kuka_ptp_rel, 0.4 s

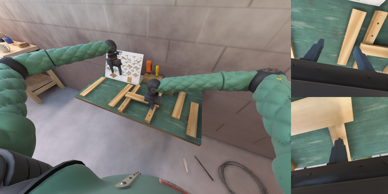R joints 86 25 -103 116 -101 78 -75, 597 51 62, 0 0 -100, -22 -98 0, 0. L joints 88 57 -90 96 88 -88 23, 817 397 189, 1 0 -100, -27 -96 0, 73. Torso joints 681. Base. Head 11 45. Camera 144 19 641, 68 13 -72, 18 -98 0

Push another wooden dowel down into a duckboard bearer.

R: PTP_REL {A1 -1.29, A2 0.00, A3 -0.91, A4 -0.73, A5 -1.49, A6 -0.90, A7 -0.29}
R: GRIP(0.1)
L: PTP_REL {A1 -0.05, A2 -0.19, A3 -0.03, A4 -0.35, A5 0.05, A6 -0.02, A7 -0.15}
